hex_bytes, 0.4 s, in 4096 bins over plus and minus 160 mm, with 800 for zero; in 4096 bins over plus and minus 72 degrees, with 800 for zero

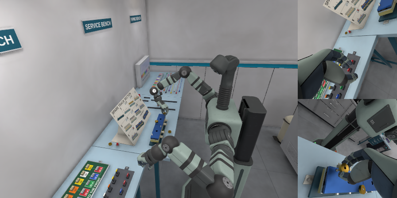R 84 741 1104, 0 100 0, 71 0 -71, 17, tips 11 25 104, 20 54 105, 4 53 104, -9 36 47. L -53 691 552, 0 100 0, 76 0 -65, 24, tips 13 -21 104, 19 -57 105, 5 -57 105, -8 -34 55. Base. Camera 842, -3 48 88, 100 6 0

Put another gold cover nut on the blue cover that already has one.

80E7F5828800800800F9A800800800800800800800800800800800800800800800800800800B41800800800800800800800800800800800800800800800
